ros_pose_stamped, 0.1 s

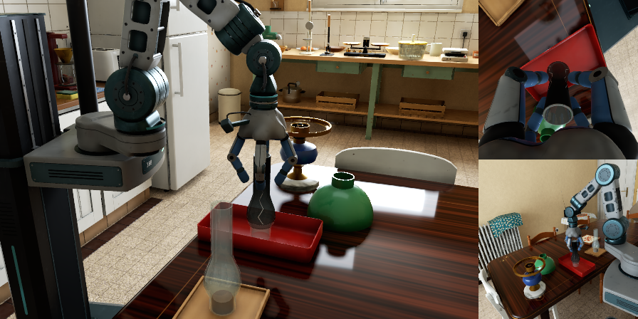R 467 -101 158, 0 0 -100, 0 100 0, 56, tips 0 -38 157, 38 0 157, 0 38 157, -37 0 157. Base. Camera 532 -989 526, -12 93 -35, 99 13 0
pose: {position: {x: 0.4672, y: -0.1011, z: 0.1577}, orientation: {x: -0.001, y: 1.000, z: -0.001, w: 0.001}}
gripper: {position: 0.0564}
thumb: {thumb_x: 0.0000, thumb_y: -0.0378, thumb_z: 0.1570}
index: {index_x: 0.0375, index_y: 0.0000, index_z: 0.1573}
middle: {middle_x: 0.0000, middle_y: 0.0377, middle_z: 0.1574}
ring: {ring_x: -0.0371, ring_y: 0.0000, ring_z: 0.1574}
base: {forward: 0.0000, left: 0.0000, turn_left: 0.000}

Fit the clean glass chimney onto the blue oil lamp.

pose: {position: {x: 0.4669, y: -0.1011, z: 0.1894}, orientation: {x: -0.001, y: 1.000, z: -0.001, w: 0.000}}
gripper: {position: 0.0569}
thumb: {thumb_x: 0.0000, thumb_y: -0.0376, thumb_z: 0.1570}
index: {index_x: 0.0384, index_y: 0.0000, index_z: 0.1573}
middle: {middle_x: 0.0000, middle_y: 0.0382, middle_z: 0.1574}
ring: {ring_x: -0.0372, ring_y: 0.0000, ring_z: 0.1574}
base: {forward: 0.0003, left: 0.0000, turn_left: 0.000}
